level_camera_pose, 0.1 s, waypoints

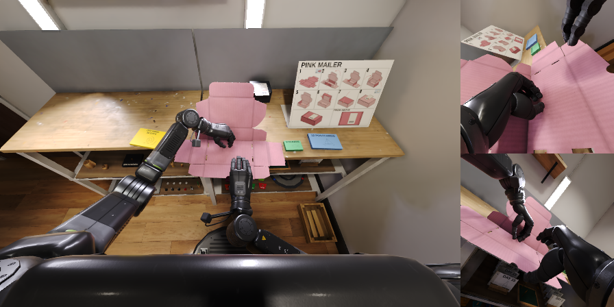R 20 533 275, 2 71 71, 1 -71 71, 84, tips 15 -2 124, 21 96 125, 4 98 125, -12 98 122, -27 94 107. L -17 568 434, 19 98 4, -97 19 -17, 9, tips 16 -36 123, 21 -60 126, 4 -60 125, -13 -61 121, -27 -63 109. Base. Head 0 54. Camera 587, 0 83 56, 100 0 0
R505633319502571571501429571084t500500500i500500500m500500500r500500500l500500500 L496642359519598504403519483009t500500500i500500500m500500500r500500500l500500500 B500500500 E500500

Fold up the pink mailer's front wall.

R505635318503564576502424564069t500508500i500493500m500493500r500495500l500495502 L496645358519598503403519483012t498504501i501499500m500499500r500499500 E503500
